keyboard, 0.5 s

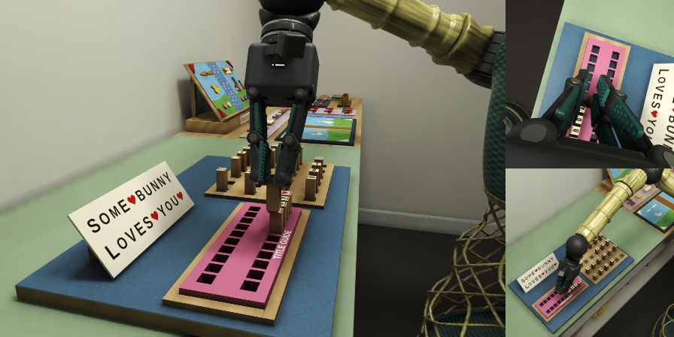R 24 137 436, -11 91 -40, -96 1 27, 15. Camera 1036, 0 30 95, 100 -1 0

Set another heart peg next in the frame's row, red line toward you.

> f41 x7
